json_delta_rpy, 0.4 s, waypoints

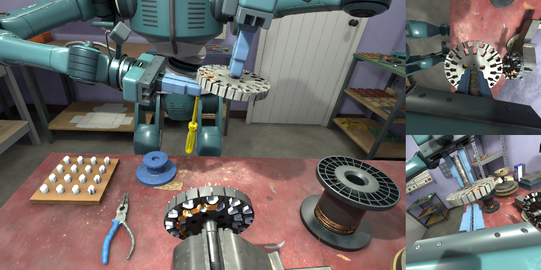R 426 71 274, 9 99 -15, 98 -11 -17, 3. L 435 143 321, -1 -14 -99, 100 -5 -1, 17. Base. Camera 844 77 432, -85 3 -53, 0 100 4

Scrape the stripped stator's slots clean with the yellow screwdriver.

{"right": {"position": {"x": -0.6, "y": -4.4, "z": -15.0}, "rotation": {"roll": 0.0, "pitch": 0.1, "yaw": -0.1}, "grip": 0.00}, "left": {"position": {"x": -1.2, "y": 0.2, "z": 4.2}, "rotation": {"roll": 0.0, "pitch": 0.1, "yaw": -0.2}, "grip": 0.00}, "base": {"forward": -0.1, "left": 0.2, "turn_left": 0.0}}
